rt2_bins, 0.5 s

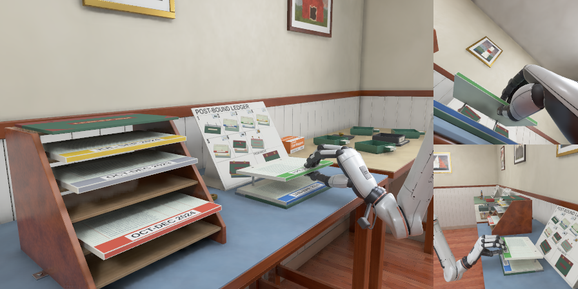R 825 -20 97, 100 5 -8, 8 0 100, 4, tips 18 39 179, 29 64 169, 7 64 165, -16 68 165, -39 81 155. Base. Camera 241 855 351, 74 -64 -18, -66 -75 -2

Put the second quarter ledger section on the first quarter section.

0 128 129 124 128 128 128 255 128 128 128 128 128 128 128 128 128 128 128 128 128 128 128 128 128 128
